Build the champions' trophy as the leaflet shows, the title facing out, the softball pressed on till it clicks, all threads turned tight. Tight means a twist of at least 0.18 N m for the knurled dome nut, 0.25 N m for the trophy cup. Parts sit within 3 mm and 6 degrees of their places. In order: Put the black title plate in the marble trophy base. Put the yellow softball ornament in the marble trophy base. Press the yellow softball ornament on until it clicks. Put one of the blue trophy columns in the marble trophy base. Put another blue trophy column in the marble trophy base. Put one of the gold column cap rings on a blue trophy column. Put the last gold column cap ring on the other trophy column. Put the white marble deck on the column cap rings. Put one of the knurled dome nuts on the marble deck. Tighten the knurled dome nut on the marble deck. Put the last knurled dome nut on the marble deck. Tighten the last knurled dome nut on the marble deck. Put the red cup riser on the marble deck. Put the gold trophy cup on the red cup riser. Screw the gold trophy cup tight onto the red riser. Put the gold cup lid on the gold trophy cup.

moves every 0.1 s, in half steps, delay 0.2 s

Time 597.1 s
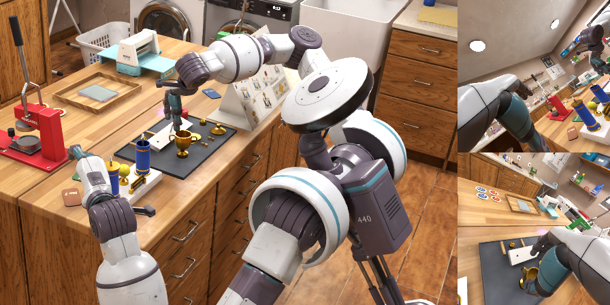C530 R477733698500600499478501598060t521518653i534598655m509598655e579680738 L429713568463566565533575443119t521514652i530370654m506370654e495795476

R545534586502530498500e549524522
R539552575500526500500e540524516
R533568562500520500500e535508510
R520574540502512500500e517506505
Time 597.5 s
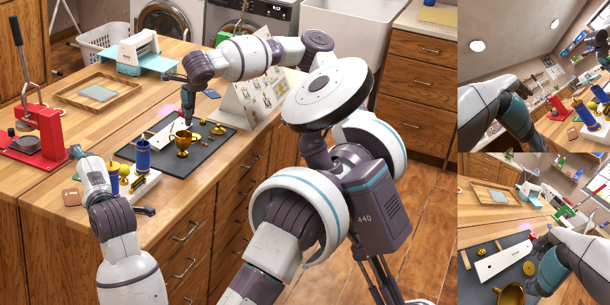C530 R487739717500600499500501600060t521518653i534598655m509598655e590685743 L429713568463566565533575443119t521514652i530370654m506370654e495795476

R511568518502506500500e505514505
R503552505
R500532502
R500514500
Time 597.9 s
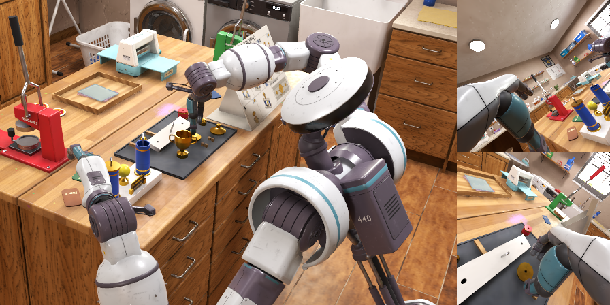C530 R491754724500600499508501600060t521518653i534598655m509598655e593687744 L429713568463566565533575443119t521514652i530370654m506370654e495795476

hold
hold
hold
hold
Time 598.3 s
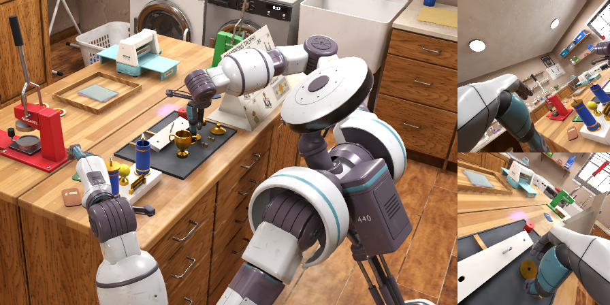C530 R491757724500600500508500600060t521518653i534598655m509598655e592688745 L429713568463566565533575443119t521514652i530370654m506370654e495795476

R500514500
R498526502
R498530502
R498522500t501503500i500498500m500498500
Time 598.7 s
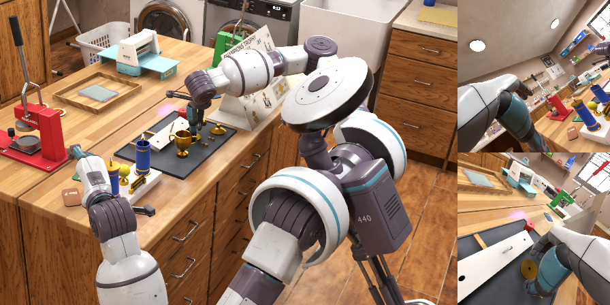C530 R491759725500600500508500600060t521518653i534598655m509598655e592690745 L429713568463566565533575443119t521514652i530370654m506370654e495795476

R500514498t501507500i500495500m500495500
Rt500510500i500491500m500491500
Rt500511500i500490500m500489500
R500502502500502500500t500510500i500489500m500489500
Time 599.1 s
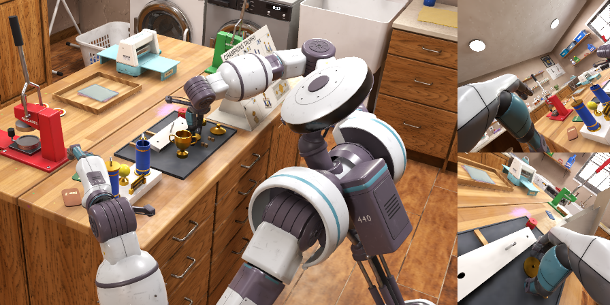C530 R491762724500600500508500600049t522524653i534593655m509593655e591691745 L429713568463566565533575443119t521514652i530370654m506370654e495795476

R500502502t500501500i499499500m500499500
R500502500500500500500t501509498i499497499m500498498
Rt502517496i499495498m500495497
Rt502519496i499492498m500493497
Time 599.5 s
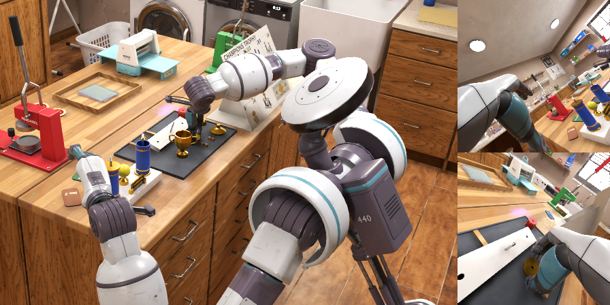C530 R491762725500600500509500600043t521525654i534589655m509589655e591692745 L429713568463566565533575443119t521514652i530370654m506370654e495795476

Rt502519496i499489498m500490498
Rt501518496
R500496500
R498470500500498500500e505480497
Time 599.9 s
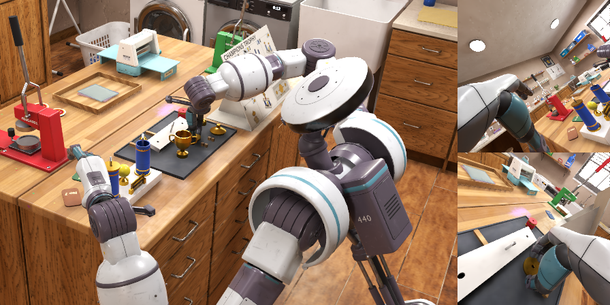C530 R491763724500600499508501600041t522527653i534589655m509588655e592692745 L429713568463566565533575443119t521514652i530370654m506370654e495795476

R497438495e503466492
R491412482500492500500e502460490
R483404469500484498500e492458487
R473410453500474498500e486456484
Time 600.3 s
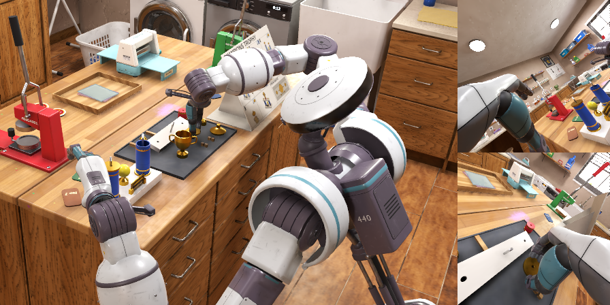C530 R490751723500600499506501600041t521527653i534589655m509588655e592686744 L429713568463566565533575443119t521514652i530370654m506370654e495795476

R467422440500468500500e481456481
R464438432500466500500
R461448429500464500500
R461460429500464500500
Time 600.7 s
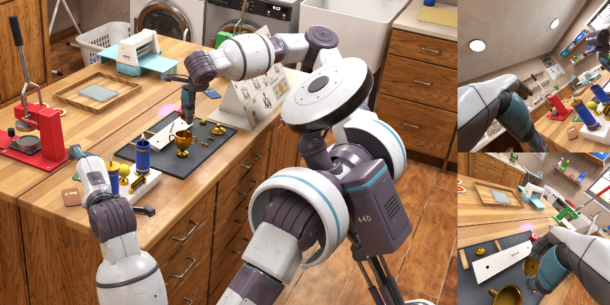C530 R484735711500600500484500599041t521527653i534589655m509588655e588677740 L429713568463566565533575443119t521514652i530370654m506370654e495795476

R460464431500464500500e470478483
R460470431498464500500e472480483
R461472429498464502500e470484483
R461476429498464502500e470490485
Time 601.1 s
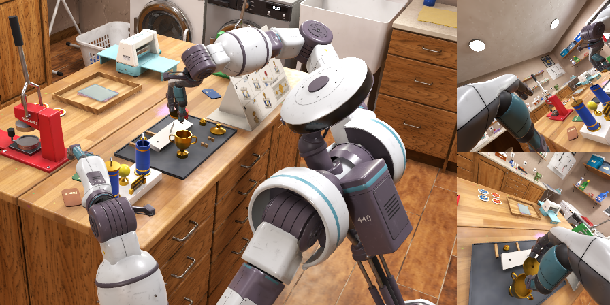C530 R475727696501600501459500591041t521527653i534589655m509588655e581673736 L429713568463566565533575443119t521514652i530370654m506370654e495795476

R462476431498464502500e472490485
R462480431498464500500e468494485
R461480429500464500500e464496484
R461484429500464502500e464498484
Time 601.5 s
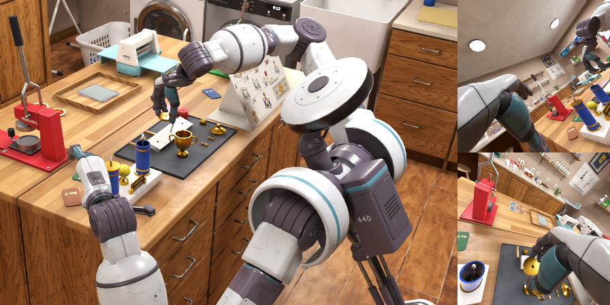C530 R467722681501600500436501577041t521527653i534589655m509588655e575670733 L429713568463566565533575443119t521514652i530370654m506370654e495795476

R461484429498464502500e468498485
R462488433498464502500e468500485
R463490437498466502500
R472498449498474502500
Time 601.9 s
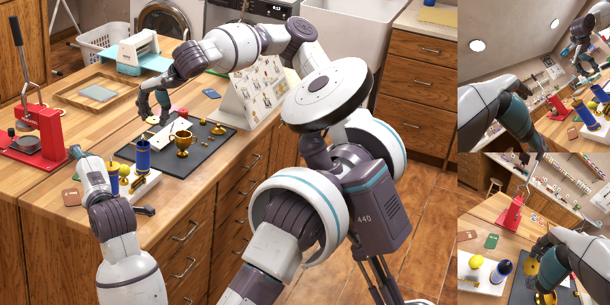C530 R459718666501600501418501557041t521527653i534589655m509588655e566669729 L429713568463566565533575443119t521514652i530370654m506370654e495795476

R480508462498480500500
R487514480
R493514491500496502500
R498510498500498502500
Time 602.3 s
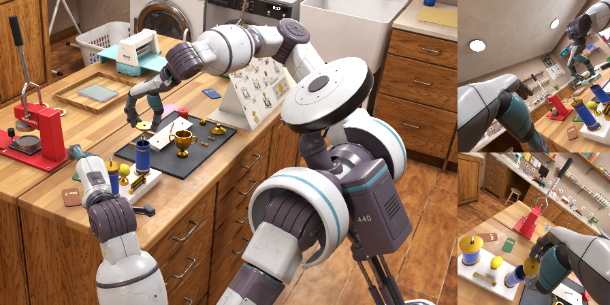C530 R454719658502600500410501544041t521527653i534589655m509588655e561671727 L429713568463566565533575443119t521514652i530370654m506370654e495795476

hold
hold
hold
hold
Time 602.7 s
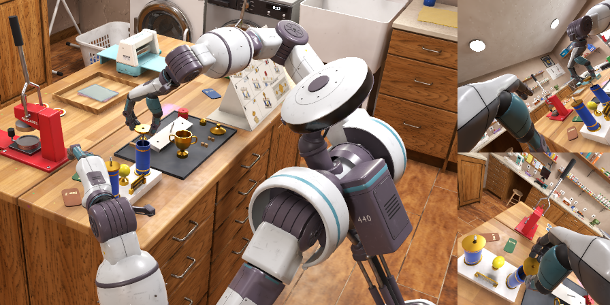C530 R454720657501600500410500544041t521527653i534589655m509588655e561672727 L429713568463566565533575443119t521514652i530370654m506370654e495795476

R500504500
R500506500
R500508500
R500508500
R500508500t503518496m499491497
R500506500
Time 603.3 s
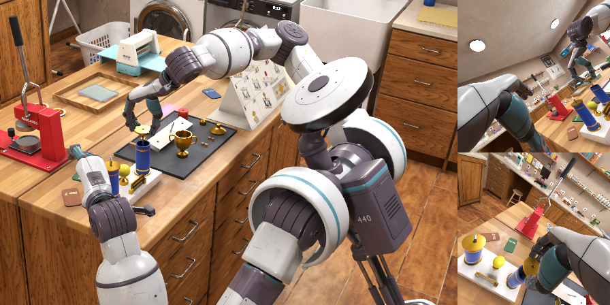C530 R454722657501600500410501544041t521527653i534589655m509588655e561673727 L429713568463566565533575443119t521514652i530370654m506370654e495795476

R500506500
R500508500
R500510500e502498500
R500510500
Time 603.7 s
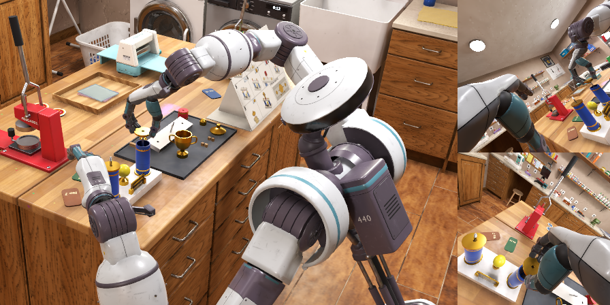C530 R454723657501600500410501544041t522527653i534589655m508587654e560674728 L429713568463566565533575443119t521514652i530370654m506370654e495795476

R500510498
R500512498
R500512500t501518496
R500510500
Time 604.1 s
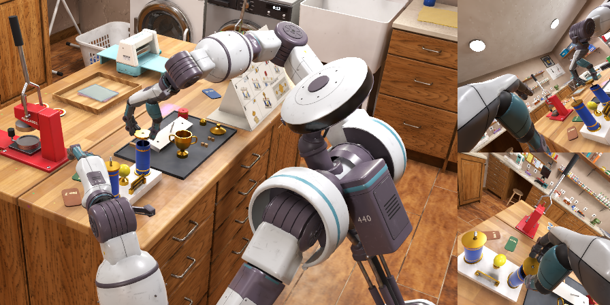C530 R454726657501600500410500544041t522527653i534589655m508587654e560674728 L429713568463566565533575443119t521514652i530370654m506370654e495795476

R500510500
R500510500
R500512500
R500512500
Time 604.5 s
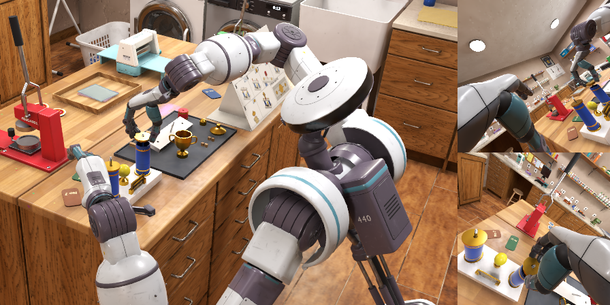C530 R454728657501600500410501544041t522527653i534589655m508587654e560675728 L429713568463566565533575443119t521514652i530370654m506370654e495795476

R500512500
R500510500
R500510500
R500510500
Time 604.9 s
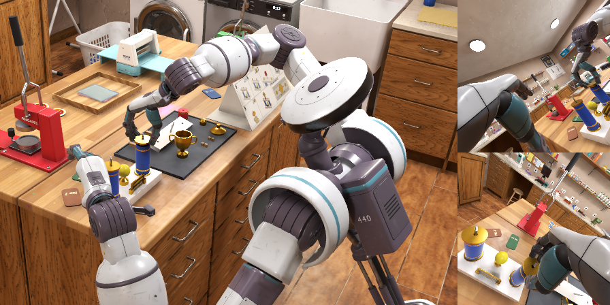C530 R454730657501600500410501544041t522527653i534589655m508587654e560677728 L429713568463566565533575443119t521514652i530370654m506370654e495795476

R500510500t500518496
R500508500
hold
hold
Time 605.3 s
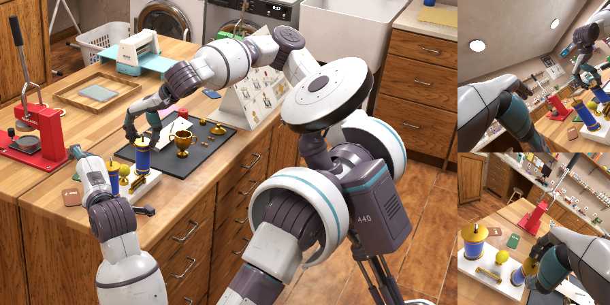C530 R454732657501600500410501544041t522527653i534589655m508588654e560678729 L429713568463566565533575443119t521514652i530370654m506370654e495795476

Rt500509498i499495499m500496499
Rt501500500i500499500m500499500
Rt500499500i500501500m500501500
hold
Ri500501500m500501500
R500500502t500499500i500501500m500501500
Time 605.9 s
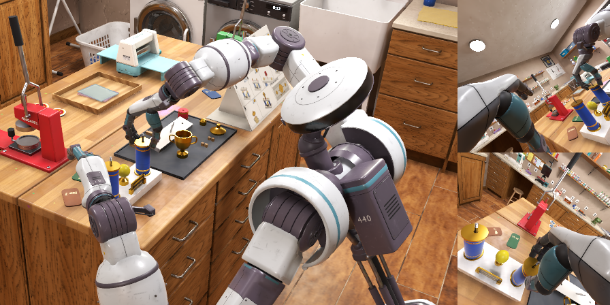C530 R454733657501600500410500544044t521525653i534590655m508589654e560678729 L429713568463566565533575443119t521514652i530370654m506370654e495795476

R503484509t500495500i500505500m500506500e510490502
R505468519502500502500t500498500i500502500m500503500e520482503
R513468545501500504500t500496500i500504500m500505500e542492519
R523482571503500507500t500494500i500505500m500506500e561508534
R528498594505500509500t500491500i499509500m500509500e578522545
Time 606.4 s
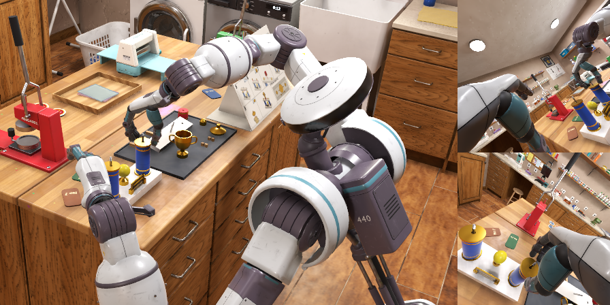C530 R455729660500600501410499544051t521522653i534594655m508593655e564676730 L429713568463566565533575443119t521514652i530370654m506370654e495795476

R530510604504500511500m501507500e586526544
R531518608504502511500
R531520608504502511500
R531520608505502509500m500501500e590538535
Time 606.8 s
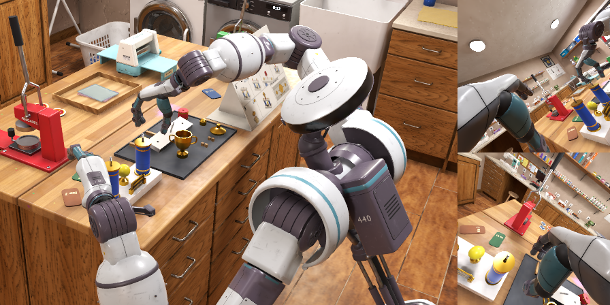C530 R460728680493600504410492544068t521514653i533602655m509602655e582681740 L429713568463566565533575443119t521514652i530370654m506370654e495795477

R532520606507500509500e591534529
R530524604506500511500e587538524
R530534604504502511500e586546522
R527546597505502509500e572546516
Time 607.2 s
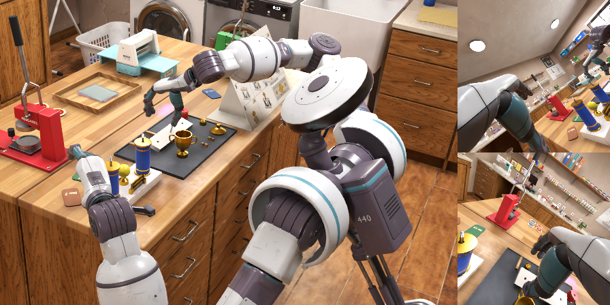C530 R466733703486599508411484544070t521513653i533603655m509603655e600690746 L429713568463566565533575443119t521514652i530370654m506370654e495795477

R523560583505502507500e561544512
R515570557503500507500e545544509
R509572532e527538506
R506554513
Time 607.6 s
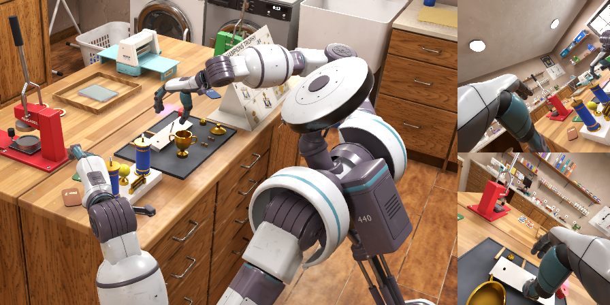C530 R471743722480597511413477544070t521513653i533603655m509603655e614699749 L429713568463566565533575443119t521514652i530370654m506370654e495795477

R501534504
R500514500
hold
hold
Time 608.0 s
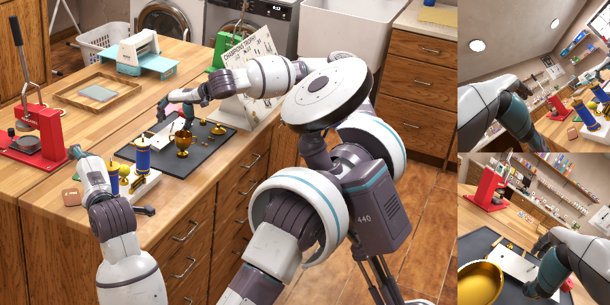C530 R472753725478597511413476544070t521513653i533603655m509603655e615703750 L429713568463566565533575443119t521514652i530370654m506370654e495795476

hold
hold
R496516501
R491530505502500500500
R491534505
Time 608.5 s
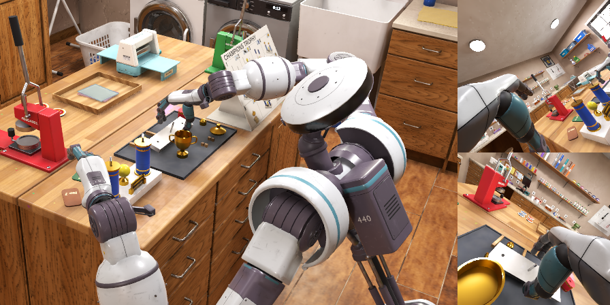C530 R472753725478597511413476544070t521513653i533603655m509603655e615704750 L429713568463566565533575443119t521514652i530370654m506370654e495795476

R493526505t500503500i500499500m500498500
R497514504t500506500i500495500m500495500
Rt500509500i500492500m500491500
Rt500511500i500490500m500490500
